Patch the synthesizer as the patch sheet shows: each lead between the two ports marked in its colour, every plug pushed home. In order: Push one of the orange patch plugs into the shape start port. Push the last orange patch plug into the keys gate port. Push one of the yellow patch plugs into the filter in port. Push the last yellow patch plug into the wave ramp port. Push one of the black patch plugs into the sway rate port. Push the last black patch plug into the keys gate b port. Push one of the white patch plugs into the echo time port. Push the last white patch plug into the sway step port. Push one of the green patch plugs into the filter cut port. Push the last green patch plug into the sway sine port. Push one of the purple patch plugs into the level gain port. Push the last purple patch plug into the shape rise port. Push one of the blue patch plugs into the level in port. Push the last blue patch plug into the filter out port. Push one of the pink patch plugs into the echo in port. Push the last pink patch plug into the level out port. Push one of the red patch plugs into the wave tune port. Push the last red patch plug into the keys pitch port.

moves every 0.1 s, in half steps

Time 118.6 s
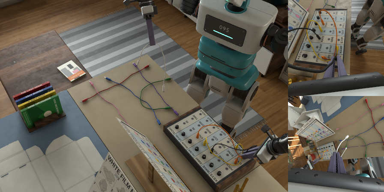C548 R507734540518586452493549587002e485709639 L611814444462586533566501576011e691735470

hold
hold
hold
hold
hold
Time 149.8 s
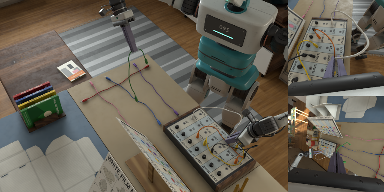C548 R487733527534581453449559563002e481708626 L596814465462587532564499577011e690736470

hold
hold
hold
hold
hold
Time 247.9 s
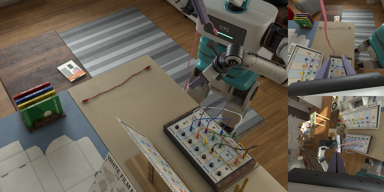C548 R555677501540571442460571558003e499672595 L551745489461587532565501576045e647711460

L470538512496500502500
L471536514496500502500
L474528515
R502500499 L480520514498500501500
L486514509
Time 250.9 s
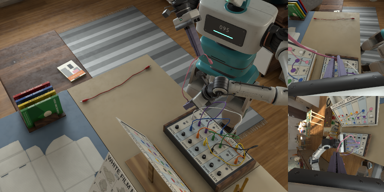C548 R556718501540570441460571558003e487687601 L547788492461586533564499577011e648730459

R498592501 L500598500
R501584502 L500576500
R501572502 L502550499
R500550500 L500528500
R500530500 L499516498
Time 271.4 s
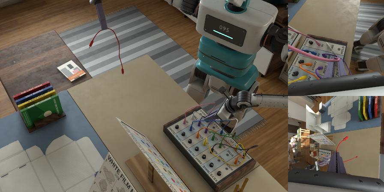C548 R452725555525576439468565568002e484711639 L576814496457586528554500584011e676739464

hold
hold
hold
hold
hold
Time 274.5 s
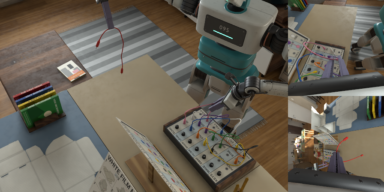C548 R462716545525572436470569566002e484709637 L578787494457586527554500584019e681729465

R551458453491500495500 L498396501
R556452446491502495500e502476490 L498396501
R561448442491502495500e501472484 L499398498500500500526
R564446440491502495500 L501400488500498500500
R567450436491502495500 L501406470502494499500
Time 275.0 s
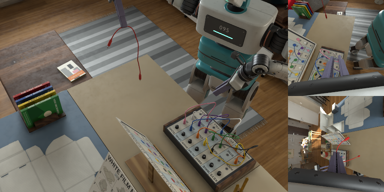C548 R477704531527567430473575561002e484704633 L578761493457586527554501584019e679720464

R568450434489502496500 L500426440502488499500
R568452434489500496500 L501448415500484500500
R568456434491500495500 L504462403500482500500e504488503
R570460433493502495500 L503466401500480500500e501486502
R571462435491502495500 L503470405499480498500e496486500
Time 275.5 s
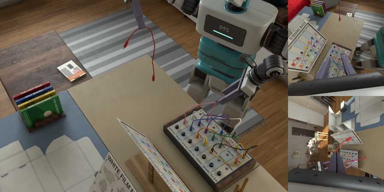C548 R496691513528560425477580556002e484695623 L578746471454586521540499592045e679715464

R572466434491500495500 L502476417497482499500
R571472432492500497500e510464457 L501484442498488501500
R572476429492502497500 L500490464500492500500
R575478430492502497500 L501496484
R573482431494500496500
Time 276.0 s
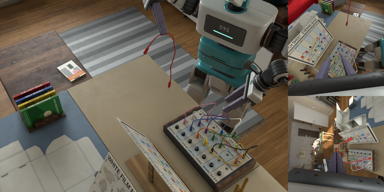C548 R519683491529554421480584550002e487686610 L579742456452586516531499595045e677713464

R572484429494500496500 L500500500498500501500
R574486428494502496500e527464447
R575486430495502498500e534462446
R575488430493500499500e536468442
R571490432493500499500e536474442
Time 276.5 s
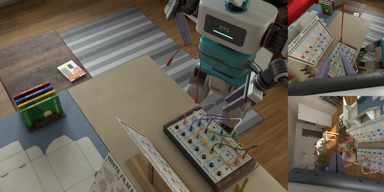C548 R540680471530549418482587546002e495676593 L579742456452586516531500595045e678714464

R565492437495502498500
R555492449496502497500
R545492456495500498500
R536494465495500498500
R531496472
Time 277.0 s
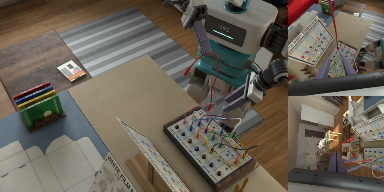C548 R553678458530546416484589543002e504672581 L579742456452586516531500595045e678713464

R524496477
R520496481497500499500
R514498487
R507500492
hold
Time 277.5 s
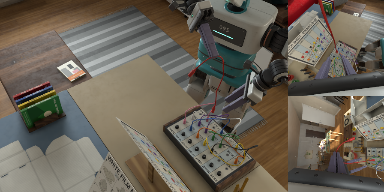C548 R557677455530545416485589542002e508671576 L579742456452586516531500595045e678713464

hold
hold
hold
hold
hold
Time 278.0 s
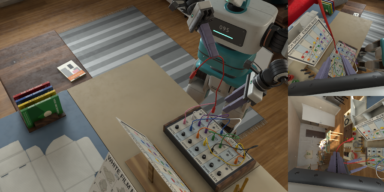C548 R557677454530545416485589542002e508671576 L579742456452586516531500595045e678713464

hold
hold
L496506502
L491512504
L485524510501500502500
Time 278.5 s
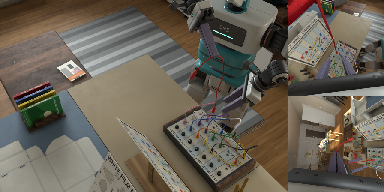C548 R557677455530545416485589542002e508671576 L578744457452586516531500595045e677714464

L479534512502500504489
L476538514502500504500
L471536514502500504500
L472528511
L476520510
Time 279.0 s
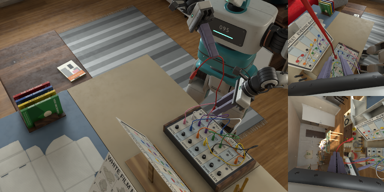C548 R557677454530545416485589542002e508671576 L570753461450585517531499595034e675717463

L485512505
L492506502
L496502502
hold
hold
L500500500500500500466
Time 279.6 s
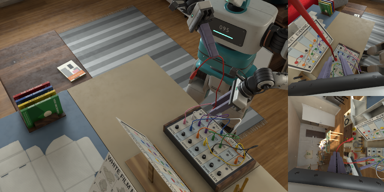C548 R557677455530545416485589542002e508671576 L569754461450585517531499595034e674718462

hold
hold
hold
hold
hold
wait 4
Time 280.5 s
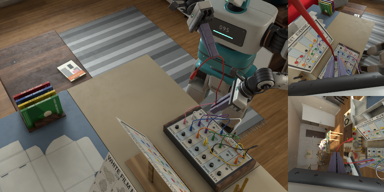C548 R557677455530545416485589542002e508671576 L569754461450585517531499595011e674718462

L506502490
R500502500 L515504477
R500512500 L526506458499500498500
R500526500 L536510438
R500550500e491502509 L544518425498500496500
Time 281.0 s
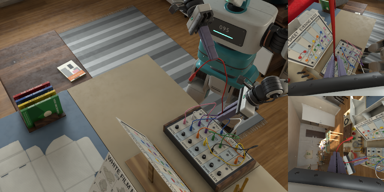C548 R557680455530545416485589542002e507672577 L574756452451585517531499595011e676719463

R500572500 L546528424
R500586500 L536556445498500496500e516510506
R498596501 L520582468
R500602500503500501500 L506594486
R500602500 L503598496
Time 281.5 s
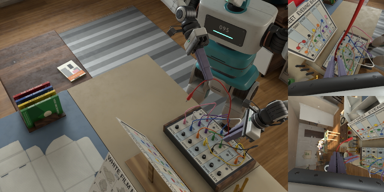C548 R557704455530545416485589542002e503674578 L582773440452586516531499595011e680724464

R500600500e513488496 L502600499
R500596500e520486490 L500598500
R501592502e495518480 L500588500
R501588502e460562473 L500580500
R500582500e450584471 L500566500
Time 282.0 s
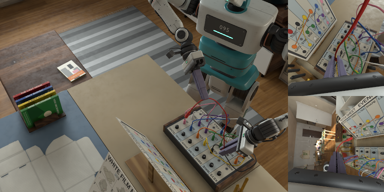C548 R558733455530546416484589543002e502679574 L582801440452586516531499595011e680732464

R497578499e456586474 L500550500
R500564500e471570481 L500532500
R500540500e484544490 L498518501
R500522500e493522495 L498510501
Re496510497
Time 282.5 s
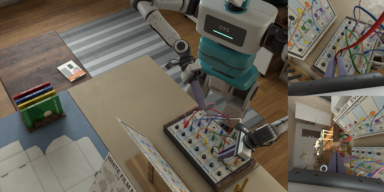C548 R558746455530546416484589543002e494695570 L582808439452586516531500595011e679735464

Re500500500
hold
hold
L500500500
L501502502
L501508502
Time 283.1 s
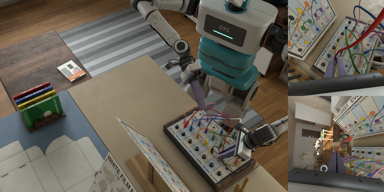C548 R557746455530546416484589543002e494695570 L582808440452586516531500595011e679735465

L501512502
L500514500
L500514500
L500512500
L500510500
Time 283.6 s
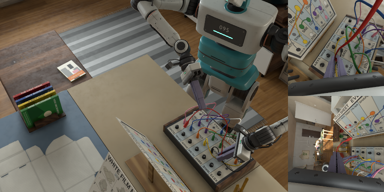C548 R557745455530546416484589543002e494695570 L582811440452586516531500595011e679736465

hold
hold
L502506499
L502508499
L502514499
L502520499
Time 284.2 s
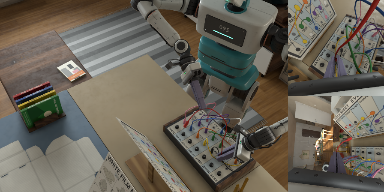C548 R558745455530546416484589543002e494695570 L582811440452586516531500595011e678737465

L502522499
L502524499
L502526499
hold
hold
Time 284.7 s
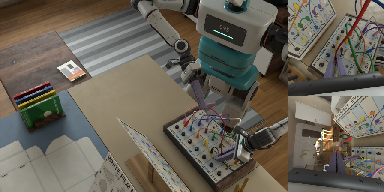C548 R558745455530546416484589543002e494695570 L582813440451586516531500595011e678738465

L502514499
L502508499
L502506499
hold
hold
L502502499
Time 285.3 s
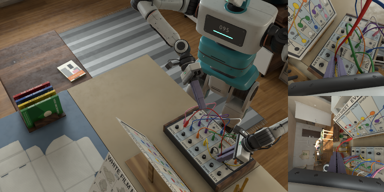C548 R557745455530546416484589543002e494695570 L582813440452586516531500595011e678738465

L502496499
L502486499
L502474499
L502460499e506478499
L503454501
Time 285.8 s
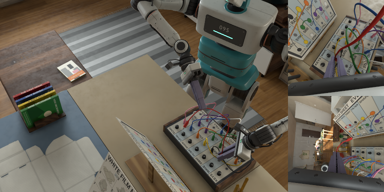C548 R557746455530546416484589543002e494695570 L582809440452586516531500595011e679735465

L502458513
L503468521
L506500517
L503530510
L500542500
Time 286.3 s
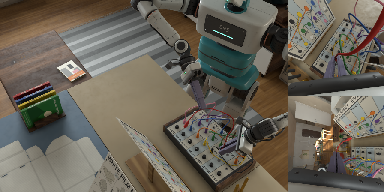C548 R558745455530546416484589543002e494695570 L583803443452587516531500595011e682734465

L498536492
L496520487
L492506479
L492500475
L493500477
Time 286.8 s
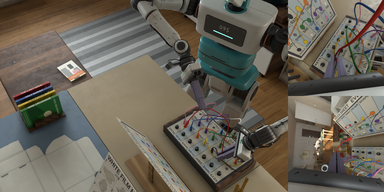C548 R558745455530546416484589543002e494695570 L582809440452586516531499595011e678736464

L495500485
hold
L501498506
L504496513
L505496515
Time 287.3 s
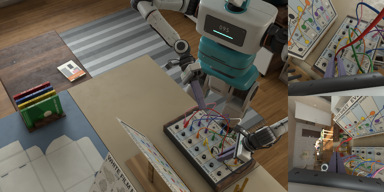C548 R558746455530546416484589543002e494695570 L581809438452586516531500595011e678736464

L505498511
hold
hold
hold
L498500501
hold
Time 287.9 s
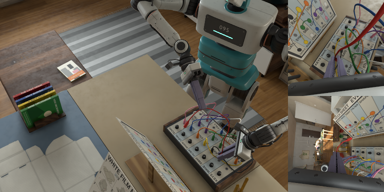C548 R558746455530546416484589543002e494695570 L582809440452586516531500595011e679736465

hold
hold
L500490500
L500480500
L500466500
L500454500e504478498
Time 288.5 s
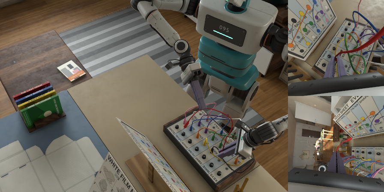C548 R558746455530546416484589543002e494695570 L582804440452586516531500595011e679735465

L502450499
L500452496
L494466483
L490482471
L490496471
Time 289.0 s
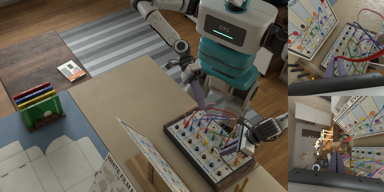C548 R557746455530546416484589543002e494695570 L581794435452586516531499595011e678731464

L492498479
L497500490
hold
hold
L500500500
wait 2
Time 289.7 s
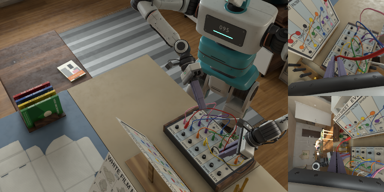C548 R558746455530546416484589543002e494695570 L580794433452586516531500595011e676731463

L500508500
L500520500
L500534500
L500544500
L501548502
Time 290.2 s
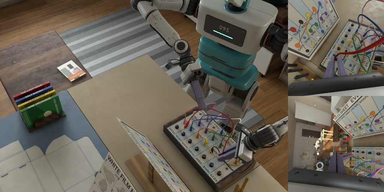C548 R558746455530546416484589543002e494695570 L580801433452586516531499595011e675734463

L499546503
L499536507
L497524512
L498514519e508496503
L502504521
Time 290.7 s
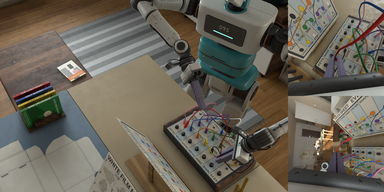C548 R558746455530546416484589543002e494695570 L580810437452586516531500595011e675736463

L504498522
L509500522
L510502522
L511500519
L507500505
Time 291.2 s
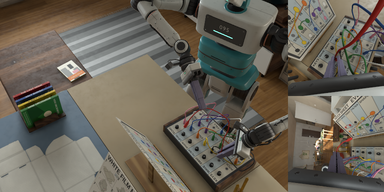C548 R558746455530546416484589543002e494695570 L582810442452586516531500595011e680735465

L502498490
L499498485
L497500490
L498500496
hold
hold
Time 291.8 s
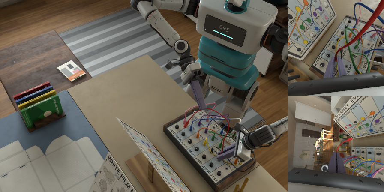C548 R557746455530546416484589543002e494695570 L582809440452586516531500595011e679736465

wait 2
L504500505
L508500512
L510500520
L512500525
L514500529
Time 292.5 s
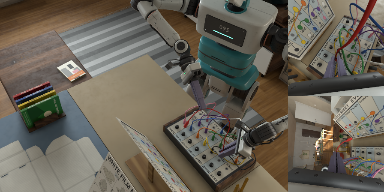C548 R558746455530546416484589543002e494695570 L584809444452586515531500595011e682735466

L513500527
L503492507
L493484486
L488488475
L484498472
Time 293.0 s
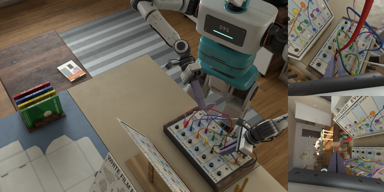C548 R557746455530546416484589543002e494695570 L585807445452586516531500595011e682735466

L488500475
L491502482
L495502489
hold
hold
